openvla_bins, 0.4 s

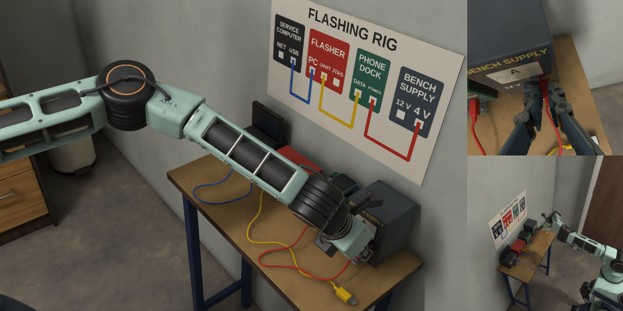R 259 195 892, 47 44 77, 60 48 -64, 11. Camera 745, 0 -80 -60

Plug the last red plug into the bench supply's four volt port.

120 132 123 128 128 128 0
